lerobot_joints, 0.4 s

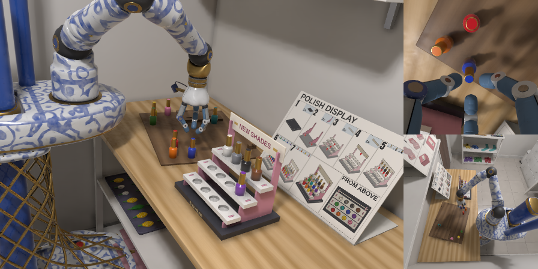R joints -99 -56 -113 123 -69 54 35, 395 -176 116, 0 1 -100, 99 -12 0, 26, tips 0 -21 147, 18 11 147, -18 11 147. Torso joints 588. Base. Camera -201 -1143 626, 50 76 -42, 86 -51 10
{"j1.pos": -99.5, "j2.pos": -55.8, "j3.pos": -113.4, "j4.pos": 123.0, "j5.pos": -68.5, "j6.pos": 54.2, "j7.pos": 34.9, "grip.pos": 18, "thumb_x.pos": 0.0, "thumb_y.pos": -20.8, "thumb_z.pos": 146.7, "index_x.pos": 17.7, "index_y.pos": 10.7, "index_z.pos": 146.8, "middle_x.pos": -17.9, "middle_y.pos": 10.8, "middle_z.pos": 146.9, "t1.pos": 587.8, "forward.pos": 0.0, "left.pos": 0.0, "turn_left.pos": 0.0}

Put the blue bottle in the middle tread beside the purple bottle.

{"j1.pos": -99.2, "j2.pos": -57.5, "j3.pos": -113.9, "j4.pos": 122.2, "j5.pos": -70.0, "j6.pos": 54.6, "j7.pos": 28.6, "grip.pos": 18, "thumb_x.pos": 0.0, "thumb_y.pos": -21.0, "thumb_z.pos": 146.8, "index_x.pos": 17.7, "index_y.pos": 10.8, "index_z.pos": 146.9, "middle_x.pos": -17.8, "middle_y.pos": 10.9, "middle_z.pos": 147.0, "t1.pos": 587.8, "forward.pos": 0.0, "left.pos": 0.0, "turn_left.pos": 0.0}
